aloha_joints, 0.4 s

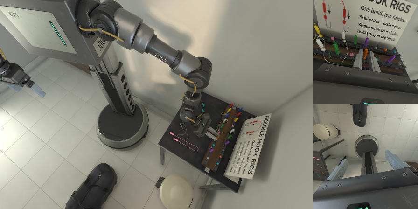R joints 114 4 -92 136 -72 17 -135, 313 -47 1188, 0 0 -100, 0 -100 0, 110. L joints 7 69 -100 74 44 -69 -44, 187 790 845, 29 89 -35, 95 -31 0, 18. Torso joints 890. Base. Camera 523 557 1689, -47 -15 -87, -25 97 -3
[0.124, 1.202, -1.749, 1.296, 0.767, -1.207, -0.776, 0.16, 1.997, 0.070, -1.600, 2.378, -1.256, 0.291, -2.364, 1.00, 0.890, 0.000, 0.000, 0.000]

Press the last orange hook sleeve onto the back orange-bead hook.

[0.131, 1.322, -1.833, 1.464, 0.851, -1.036, -0.854, 0.16, 1.997, 0.070, -1.600, 2.378, -1.256, 0.290, -2.363, 1.00, 0.890, 0.000, 0.000, 0.000]
